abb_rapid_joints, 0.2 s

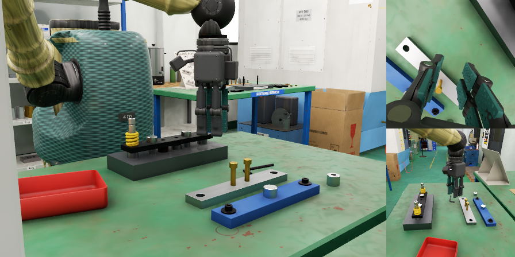R joints 134 25 48 96 -51 -71 14, 759 -80 976, 1 0 -100, -59 81 0, 34. Torso joints 477. Base. Camera 1378 -572 1125, -80 57 -19, 58 81 0
MoveAbsJ [133.8,24.6,48.4,95.9,-50.9,-70.6,13.7], vmax, fine, tool0;
g_MoveTo 33.9;
Set_torso [476.9];
Set_base [0.0,0.0,0.0];

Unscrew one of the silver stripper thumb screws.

MoveAbsJ [139.1,23.8,43.6,100.0,-47.0,-67.5,38.1], vmax, fine, tool0;
Set_base [0.0,0.1,0.0];
